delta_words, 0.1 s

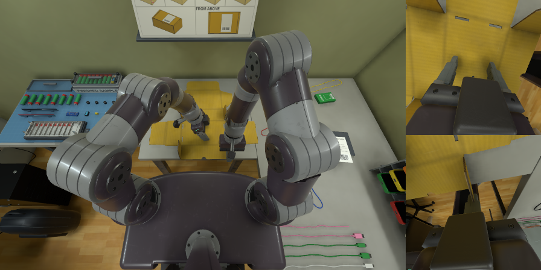R 111 692 243, 0 96 -29, 100 1 0, 0. L 14 717 385, 35 94 0, 0 0 -100, 70. Base. Head 0 63. Camera 1536, 0 89 45, 100 0 0

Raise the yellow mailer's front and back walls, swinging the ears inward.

R up 15 away 13 tipaway 0 L down 8 near 1 tipaway 0 open 1 B500500500 E501499
